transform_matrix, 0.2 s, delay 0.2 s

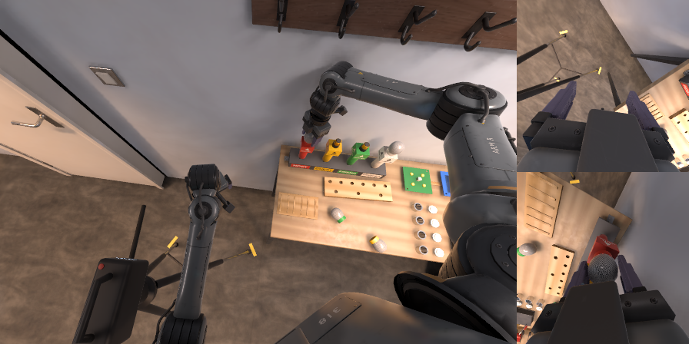R 471 -433 221, 0 0 -100, 100 -6 0, 54. L 462 -12 241, 12 0 -99, 0 -100 0, 94. Base. Camera 207 -30 966, 31 -19 -93, -53 -85 0
right matrix: 0.059 0.998 -0.002 0.471 0.998 -0.059 0.001 -0.433 0.001 -0.002 -1.000 0.221; gripper: 0.054
left matrix: 0.993 -0.001 0.121 0.462 -0.001 -1.000 -0.001 -0.012 0.121 0.001 -0.993 0.241; gripper: 0.094
base: 0.000 0.000 0.000

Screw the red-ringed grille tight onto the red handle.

right matrix: 0.560 0.828 -0.001 0.471 0.828 -0.560 0.002 -0.433 0.001 -0.002 -1.000 0.221; gripper: 0.042
